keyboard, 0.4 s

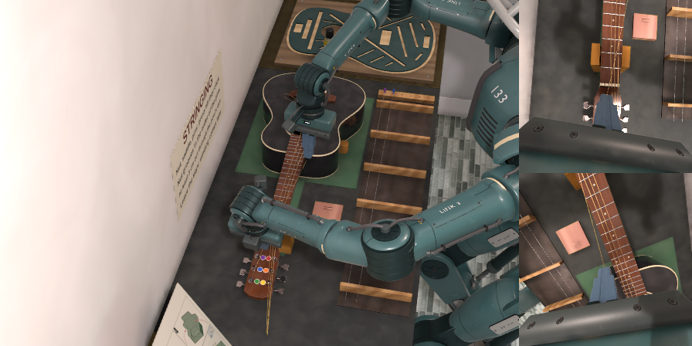R 90 1255 1403, -2 100 -2, -92 -1 39, 0. L -17 1278 1138, 12 93 36, 93 3 -37, 0. Base. Camera 2086, -1 69 73, 100 2 0

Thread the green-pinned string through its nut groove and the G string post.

R> a2 s4 L> a2 f2 s4
